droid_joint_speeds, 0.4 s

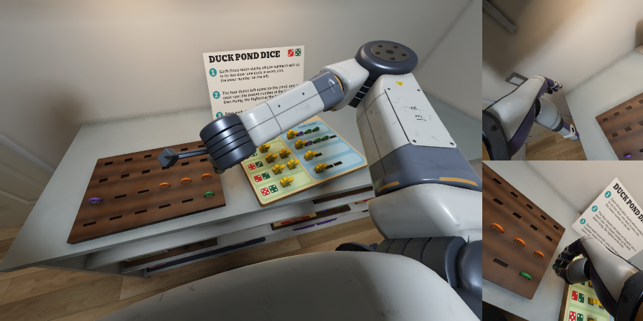R joints 101 26 -95 134 62 -93 107, 410 -27 909, 0 1 -100, 100 3 0, 1, tips 15 38 124, 24 54 125, 6 53 126, -10 42 56, -22 41 52. L joints 119 49 -75 67 82 -96 17, 607 380 1218, 0 0 -100, -100 0 0, 96, tips 15 12 123, 21 -106 124, 4 -106 125, -13 -107 122, -28 -104 102. Torso joints 580. Base. Head -15 51. Camera 124 -19 1286, 61 -16 -78, -25 -97 0

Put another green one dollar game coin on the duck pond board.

[-0.07, 0.85, 0.01, 0.08, -0.11, 0.35, -0.74, 1.00, 0.000, 0.000, 0.000, 0.000, 0.000, 0.000, 0.000, 0.000, 0.000, 0.000, 0.000, 0.000, 0.000, 0.000, 0.000, 0.00, 0.00, 0.00, -0.01, 0.00, 0.00, 0.00, 0.00, 0.000, 0.000, 0.000, 0.000, 0.000, 0.000, 0.000, 0.000, 0.000, 0.000, 0.000, 0.000, 0.000, 0.000, 0.000, -0.001, 0.000, 0.000, 0.000, 0.00, 0.00]
